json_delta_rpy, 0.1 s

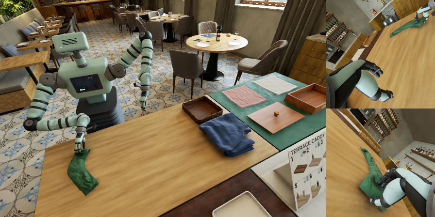R 441 -94 24, 34 -10 -93, 90 -26 36, 33, tips 13 16 104, 18 62 105, 3 62 105. L 325 361 181, 0 0 -100, -96 29 0, 48, tips 12 -9 105, 18 -70 105, 4 -70 105. Base. Camera 1218 313 853, -77 16 -62, 25 97 -6

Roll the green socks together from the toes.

{"right": {"position": {"x": 0.7, "y": -0.8, "z": -1.0}, "grip": 0.42}}
